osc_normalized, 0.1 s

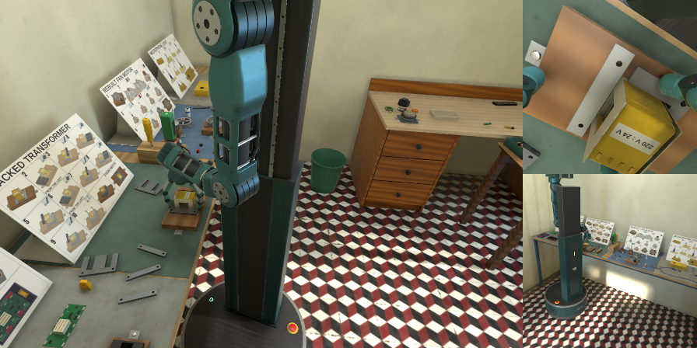R -99 -259 849, -4 -1 -100, 97 24 -4, 105, tips 0 -70 152, 49 28 153, -49 28 153. Base. Camera 578 211 1573, -76 -23 -61, -32 95 4

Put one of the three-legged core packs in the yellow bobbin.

[-0.004, -0.004, -0.002, 0.000, 0.000, 0.000, -0.22, 0.000, 0.000, 0.000, 0.000, 0.000, 0.000, 0.000, 0.000, 0.000, 0.000, 0.000, 0.000]
